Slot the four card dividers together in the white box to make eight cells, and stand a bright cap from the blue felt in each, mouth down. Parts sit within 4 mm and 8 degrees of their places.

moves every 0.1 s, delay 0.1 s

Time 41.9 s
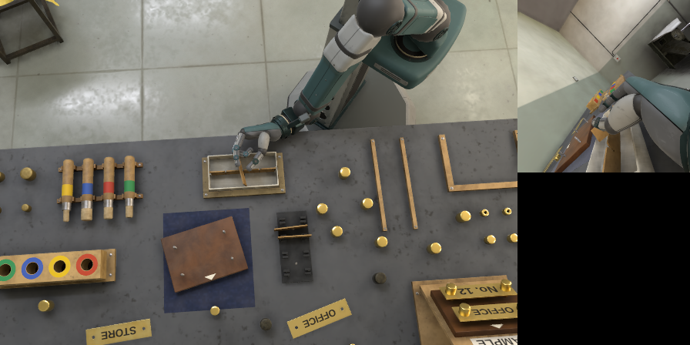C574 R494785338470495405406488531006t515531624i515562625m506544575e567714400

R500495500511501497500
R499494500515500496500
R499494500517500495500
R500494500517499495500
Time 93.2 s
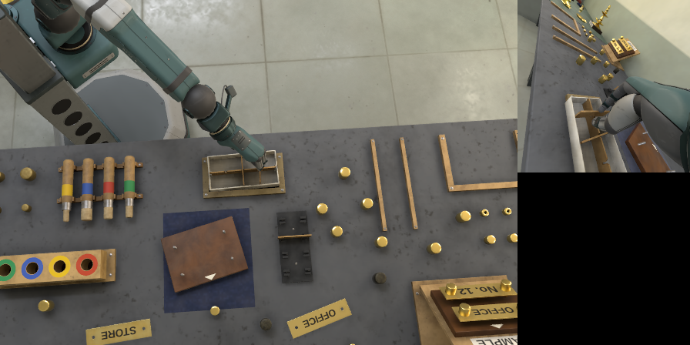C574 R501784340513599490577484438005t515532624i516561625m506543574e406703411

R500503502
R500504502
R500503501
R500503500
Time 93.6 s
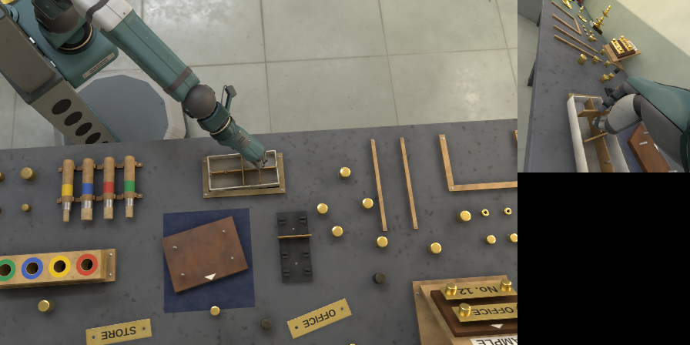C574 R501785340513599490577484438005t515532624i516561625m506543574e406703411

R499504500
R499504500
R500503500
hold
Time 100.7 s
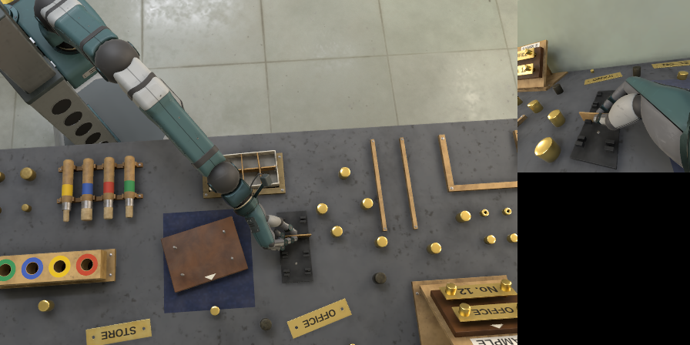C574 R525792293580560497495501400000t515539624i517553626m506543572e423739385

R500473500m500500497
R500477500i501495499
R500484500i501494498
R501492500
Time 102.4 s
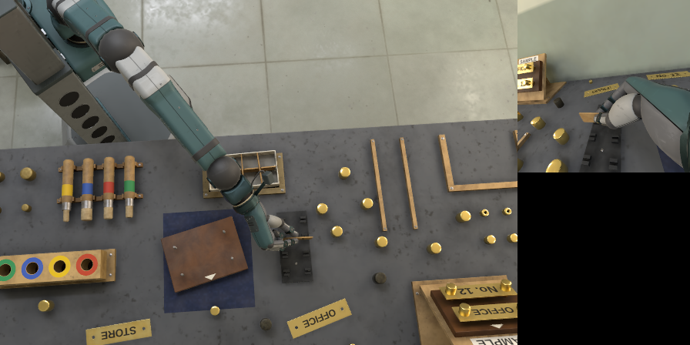C574 R524780289579560491488501401000t515540625i516553626m506543568e427735389

B544499463
B548498458
B552498454
R499500499t502505498 B556497452
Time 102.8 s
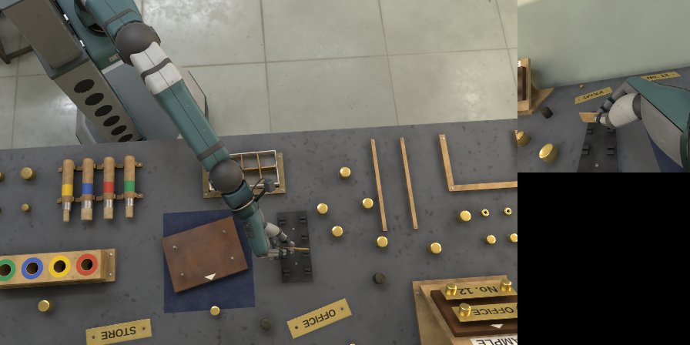C574 R522780284578560484479501402000t515540625i516553626m506543568e436735393

B560497449
B563497446
B566496444
B568496441
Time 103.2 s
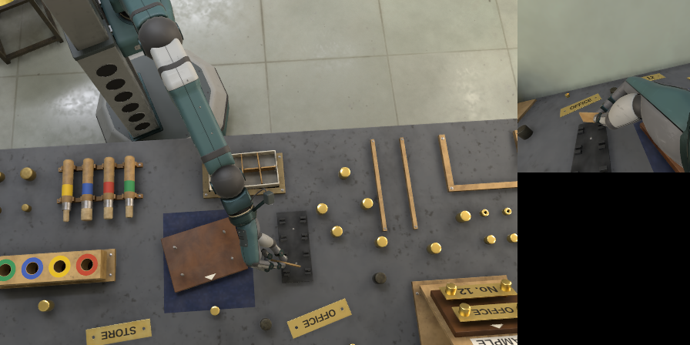C574 R517780276575560472464501407000t516539624i516553626m506543568e450735397

B570496440
R500500500 B572496439
B574495437
B575495437
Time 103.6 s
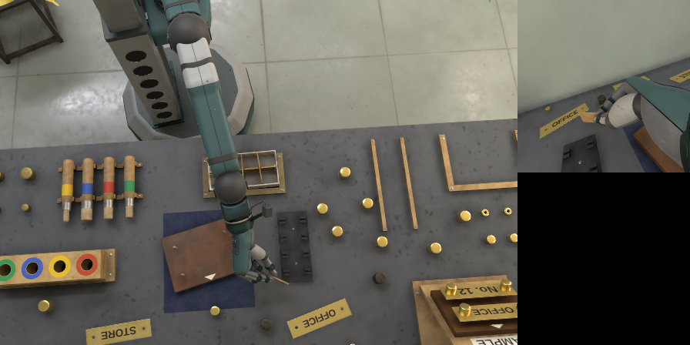C574 R509780267568560457446501416000t516539624i516553626m506543568e466735399

B575495436
B575495437
B575495436
B575495437
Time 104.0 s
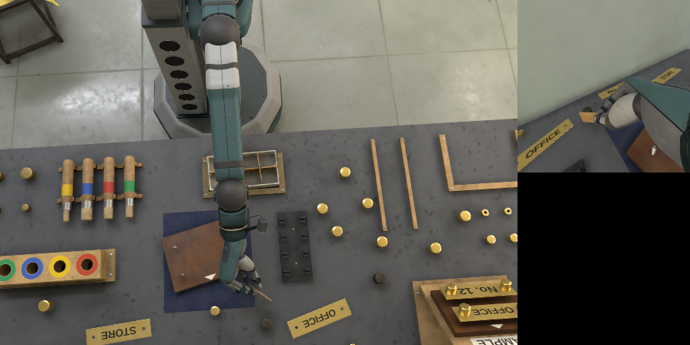C574 R500780260558560445431501428000t516539624i516553626m506543568e484735397

B573495438
B572496440
B569496442
B567496442
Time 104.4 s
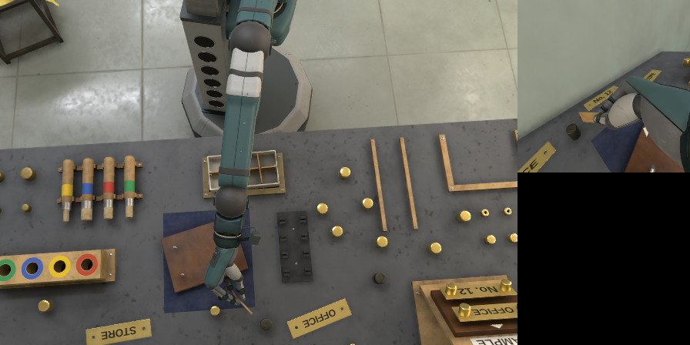C574 R491780255548560436419501441000t516539624i516553626m506543568e501735393

B565496444
B563496447
B559497451
R499500500 B555497454
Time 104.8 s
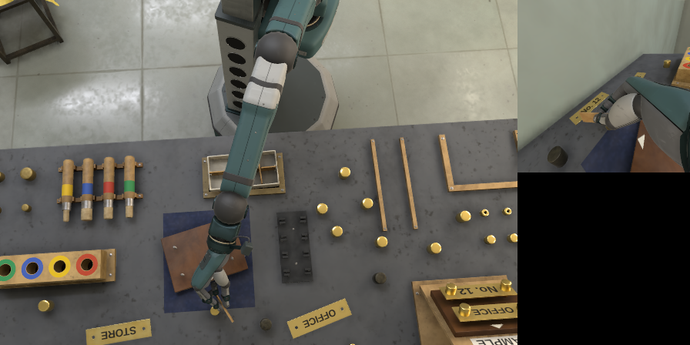C574 R482780252536560429410501456000t516539624i516553626m506543568e515735386

B551497457
B546497461
B543498466
B538498471
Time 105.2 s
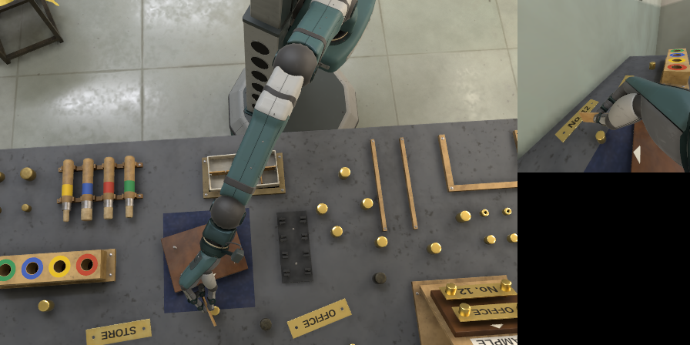C574 R472780250524560424404501470000t516539624i516553626m506543568e525735379

R500500500 B533498475
R500500500 B528499480
B523499486
R502500500 B518499489
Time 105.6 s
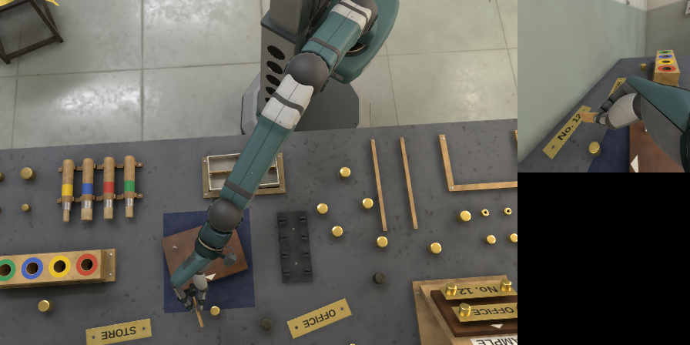C574 R467780250517560422402501479000t516539624i516553626m506543568e531735374

B512499492
B506499497
hold
hold
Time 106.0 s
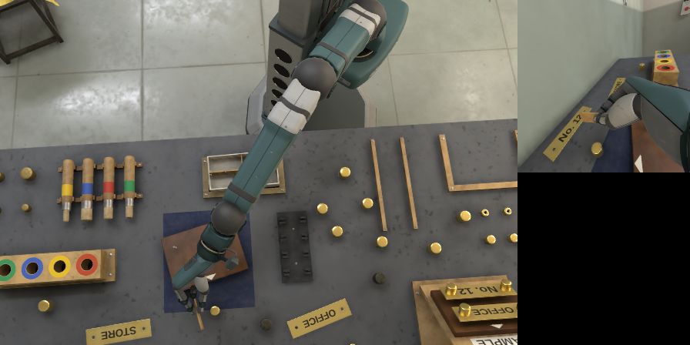C574 R468780249515560422402501481000t516539624i516553626m506543568e534735371

hold
R502498510 B500500500
R504497522501501500500
R506495537501502500500
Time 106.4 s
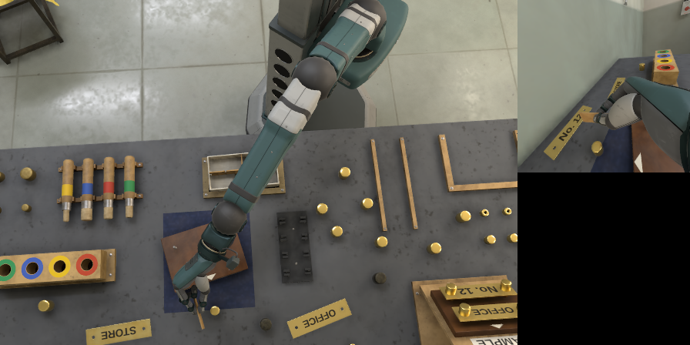C574 R468780250515560422402501481000t516539624i516553626m506543568e534733372

R507497546501502500500
R509499551502503500500
R509499553502503500500
R509500553502503500500t501506498
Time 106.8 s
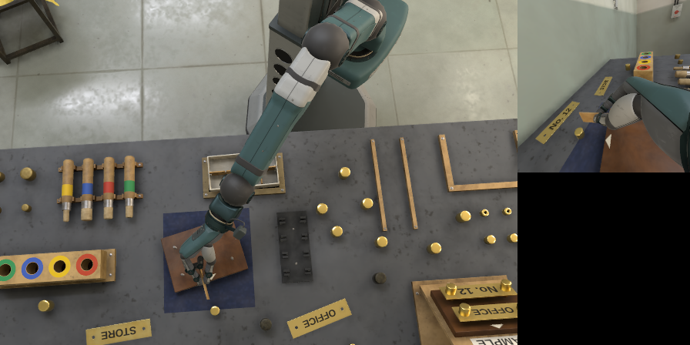C574 R471779269513561422401501485000t516539624i516553626m506543568e539716384

R509500553502503500500t501507498i501494498m500501499
R509501553502503500500i501493498m500501498
R509501553502504500500t501508498i501492498
R508501553502504500500m500500498
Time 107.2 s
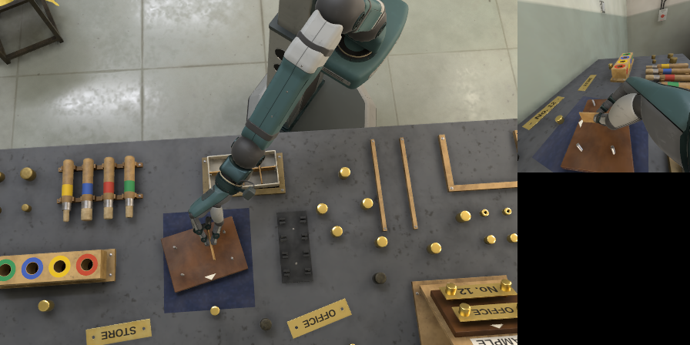C574 R475779292509563422401501489000t516540624i516553626m506544567e545703397

R509502552502504500500m500500498
R509503553502505500500
R508504553502505500500
R508505552502505500500
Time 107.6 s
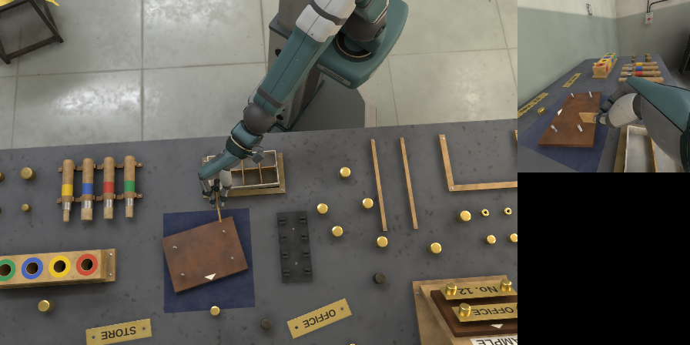C574 R478780311505564423400501495000t515539625i516553626m506544565e552695410

R507506548501505499500
R505507535501504499500
R503507522501502500500
R501505511501501500500t501507498i501494498
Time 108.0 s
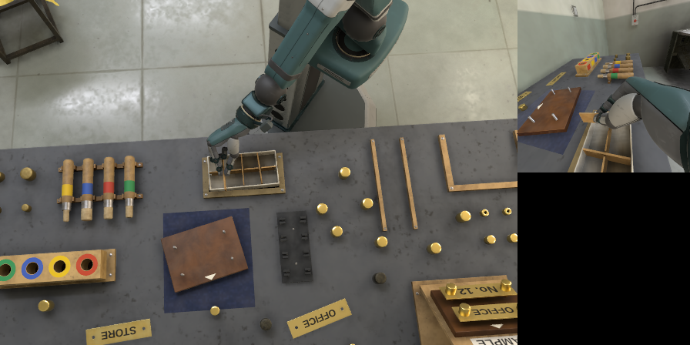C574 R482782334498565424400501503000t515539625i516553626m506544565e558691420

Rt501505498i501496498m500500501
Rm500500502
hold
Rm500500502
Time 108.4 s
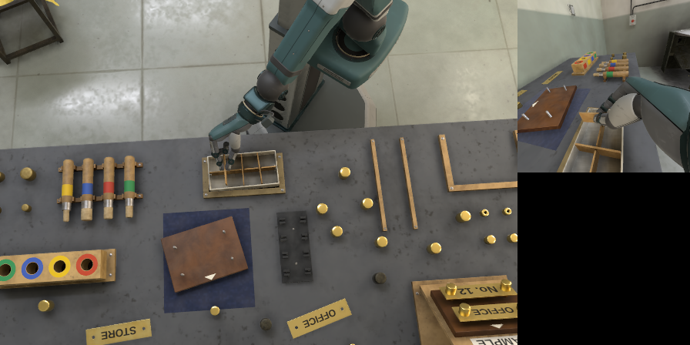C574 R482784337498565424400501504000t516540624i517553626m506544566e559691421

hold
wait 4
R500502500501499501500
R501504500502498502500
R501506500501498502500
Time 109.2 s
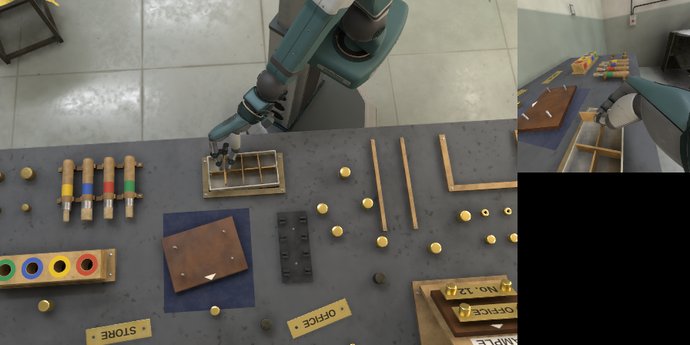C574 R482784336498566425400501504000t516540624i517554626m506544568e559691421

R500506500
R500505499
R500504499
R500504499
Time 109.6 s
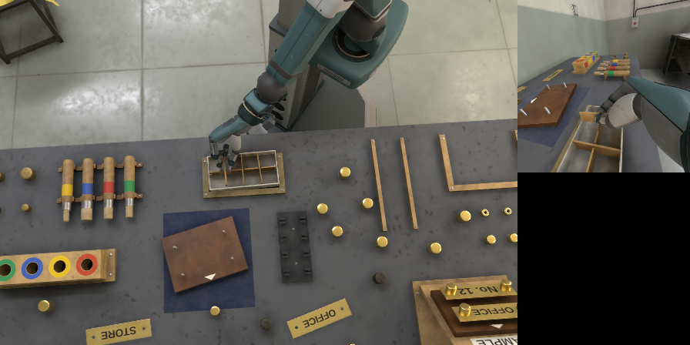C574 R482786336497567426400499502000t516540624i517554626m506544568e557691419

R500504500498501500500
R500504502496502500500
R501504503494503499500
R500504502
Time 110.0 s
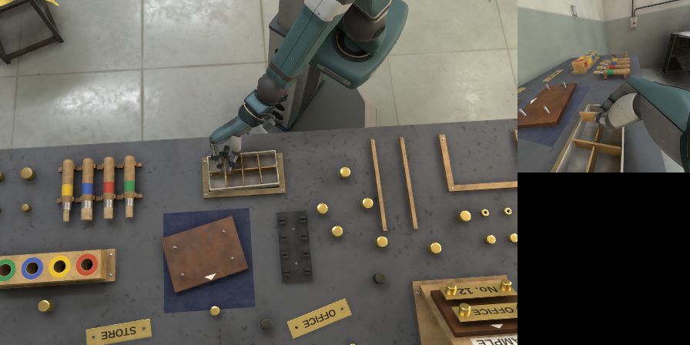C574 R482788336497565424400499503000t516540624i517554626m506544568e556692418

R500504500
R500503500500500500500
hold
hold
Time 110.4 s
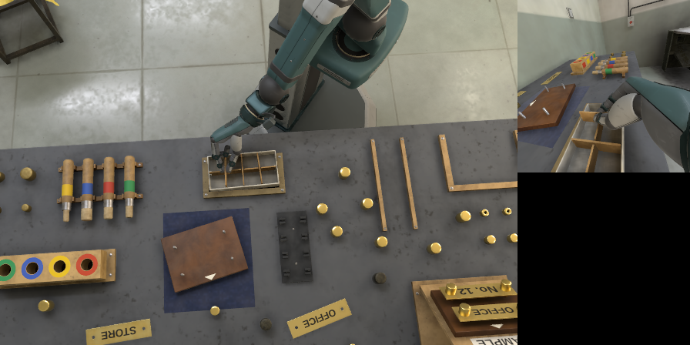C574 R482789337496562421400500505000t516540624i517554626m506544568e555692417

hold
Rt500502499i500497499
Rt500501500i500499500
Rt500498500i500502500
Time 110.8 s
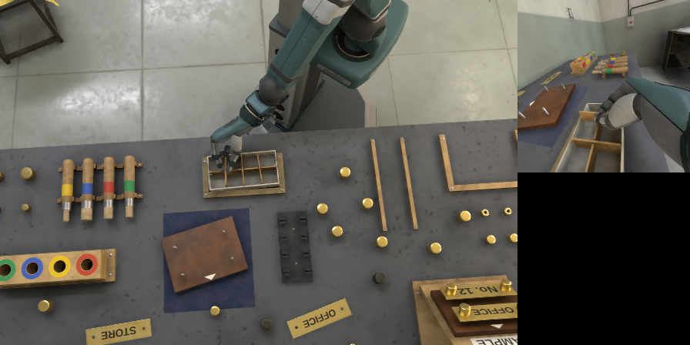C574 R482789337495562422400500505000t516539624i516554626m506544568e555692417

Rt500496500i500504500
Rt500492500i499508499m500500502
Rm500499503
Rt499496500m500499504
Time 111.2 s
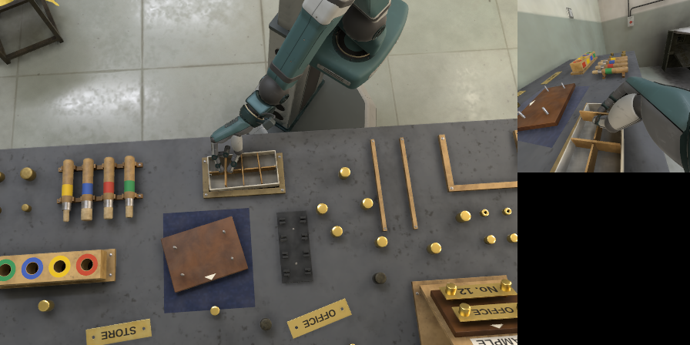C574 R482789337496562422400500505002t516534624i516559625m506544569e555692417

Ri499502500m500499504
Rm500500502
Rm500500502
R500496500
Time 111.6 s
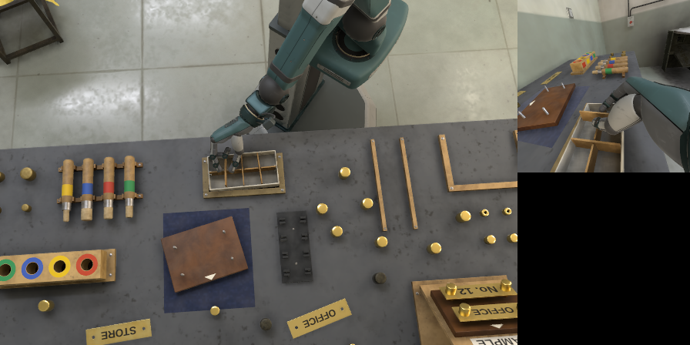C574 R482789337495562422400500505006t515532624i515562625m506543573e555692417

R500491500501499501500
R500489500505497503500
R500492499509494505500
R500494499512492507500
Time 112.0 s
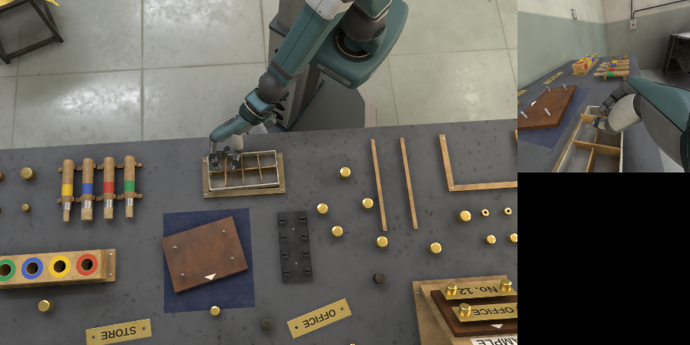C574 R482786337496565424400496502006t515532624i515562625m506543574e557692419

R501495498514490507500
R501496499514490507500
R501496499514490507500
R502496499514489507500
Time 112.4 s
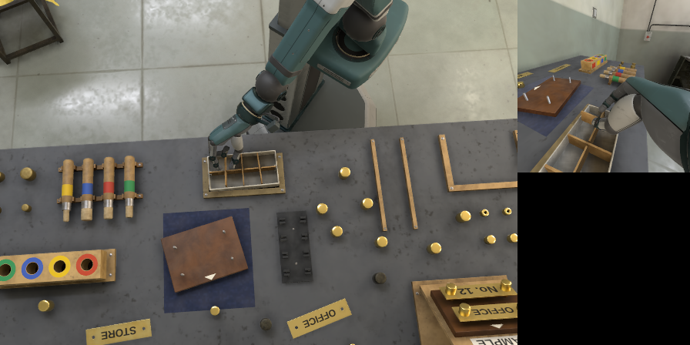C574 R482785337498579439402487487006t515532624i515562625m506543574e559691421

R502497499514489508500
R502497500513489507500
R502498500513489507500
R503498500513488507500
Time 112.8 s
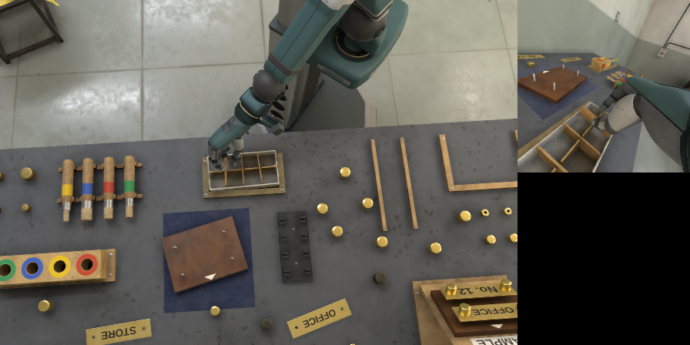C574 R483784337498590456407481467006t515532624i515562625m506543574e560690422

R503499499513488507500
R503498499512488507500
R503499500512488506500
R503500500512488506500
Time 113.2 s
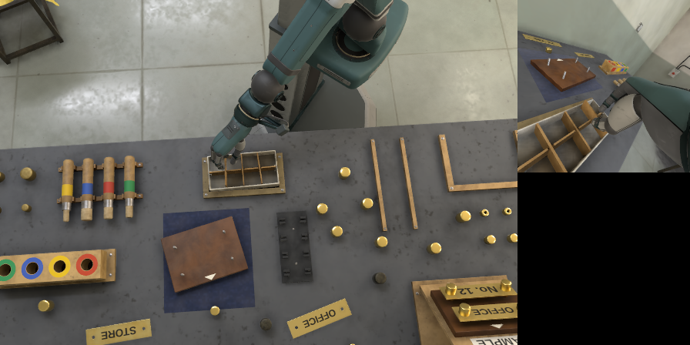C574 R484784338494596472417480448006t515532624i515562625m506543574e561690422

R503500499512487506500
R503501499510489505500
R502501499507492504500
R501501500504495502500
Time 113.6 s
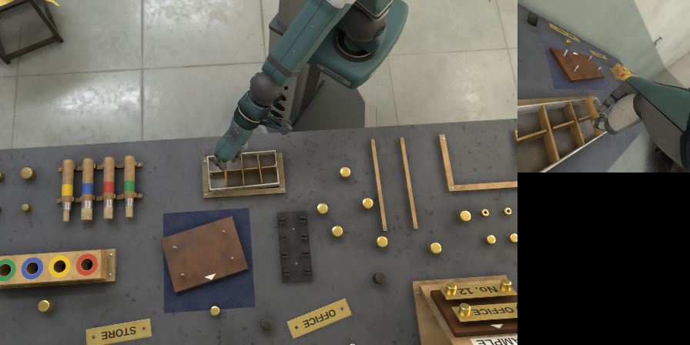C574 R485784338490599487429484431006t515532624i515562625m506543574e561690421

hold
hold
hold
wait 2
R500503500
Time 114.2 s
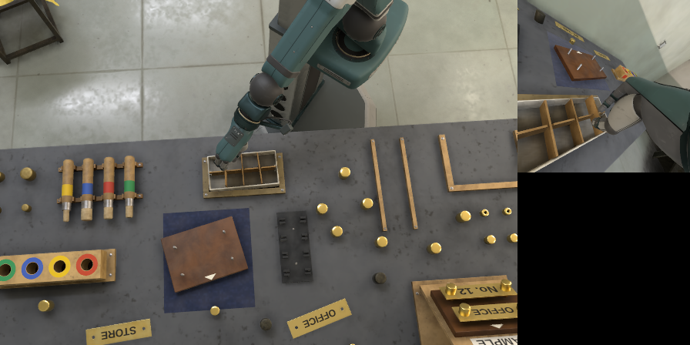C574 R485784339489599489431484429006t515532624i515562625m506543574e561690421

R500505500
R500505500
R501504500
R501503500
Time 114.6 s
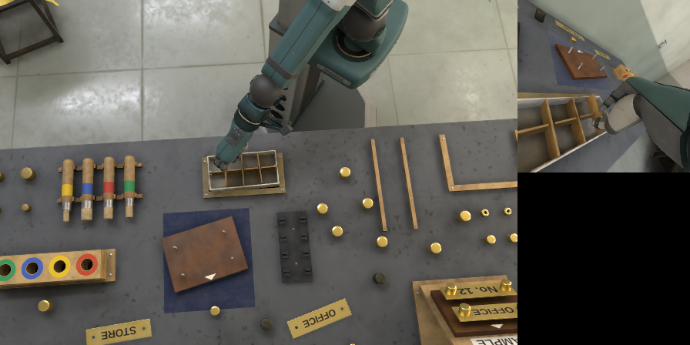C574 R485786338489599489431484429006t515532624i515562625m506543574e560691421

R500504500
R500504500
R500503500
Ri500499501
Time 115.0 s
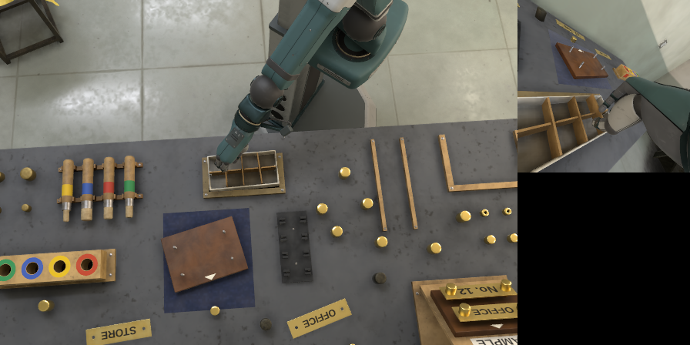C574 R486787338489599489431484429006t515532624i515562625m506543574e560691420

hold
hold
hold
hold
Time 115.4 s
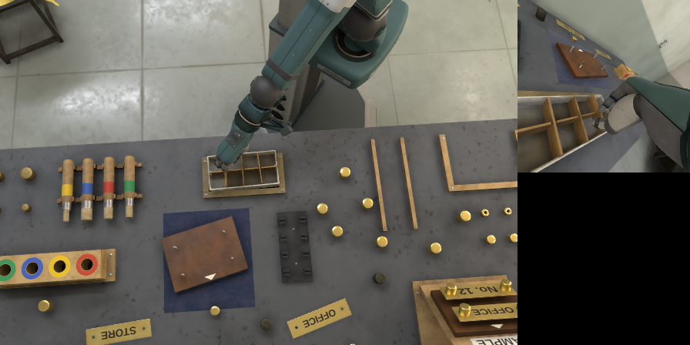C574 R486787338489599489431484429006t515532624i515561626m506543574e560691420

R499502500
R500504500
R500505500i500500499
R500506500
R500506500
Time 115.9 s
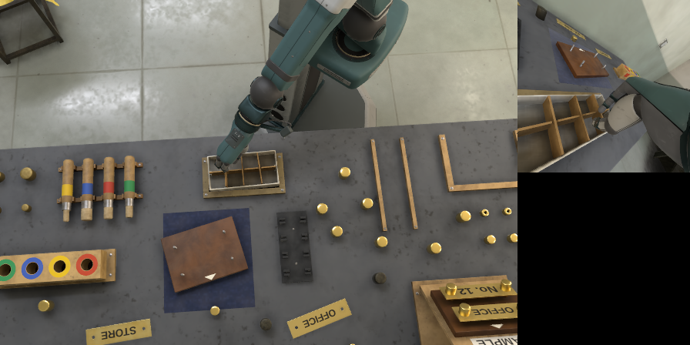C574 R485788338489599489431484429005t515532624i515561626m506543574e559691420

R500505500i500501500
R500504500
R500504501
Ri499502501
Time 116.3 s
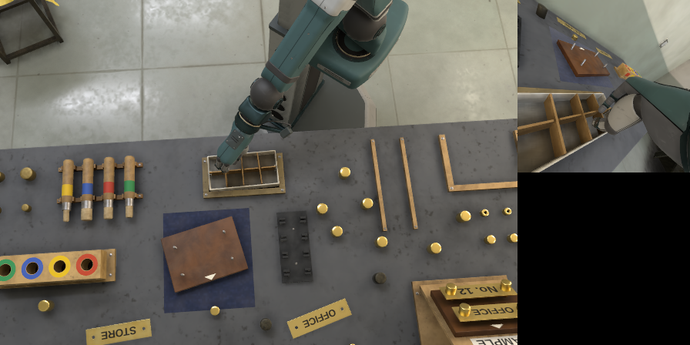C574 R485790338489599489431484429005t515532624i516561625m506543574e558691419

R500504500
Ri499502501
Ri499503501
R500503500
R500497500
R499488500i499504501
